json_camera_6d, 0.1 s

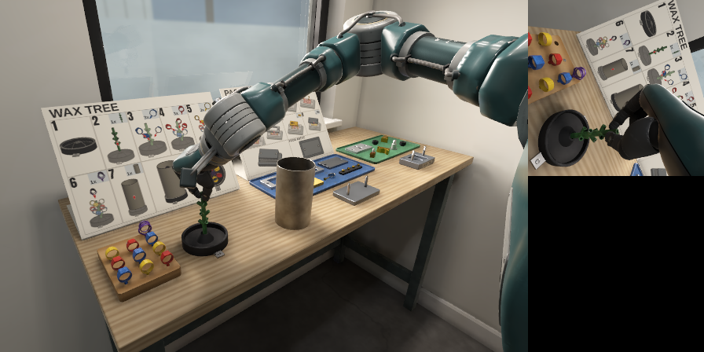R -128 37 631, 8 69 72, -88 -29 37, 0, tips 15 38 124, 16 55 125, 6 45 63, -10 43 56, -22 42 51. Camera 414, 2 -91 -41
{"arm": {"position": [-0.128, 0.037, 0.631], "rotation": [-0.468, 0.666, -0.581, -0.881, -0.295, 0.371], "gripper": 0.000, "thumb": [0.015, 0.038, 0.124], "index": [0.016, 0.055, 0.125], "middle": [0.006, 0.045, 0.063], "ring": [-0.010, 0.043, 0.056], "little": [-0.022, 0.042, 0.051]}}

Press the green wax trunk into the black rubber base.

{"arm": {"position": [-0.127, 0.038, 0.631], "rotation": [-0.468, 0.665, -0.582, -0.880, -0.295, 0.371], "gripper": 0.000, "thumb": [0.017, 0.054, 0.118], "index": [0.019, 0.040, 0.119], "middle": [0.006, 0.045, 0.063], "ring": [-0.010, 0.043, 0.056], "little": [-0.022, 0.041, 0.051]}}
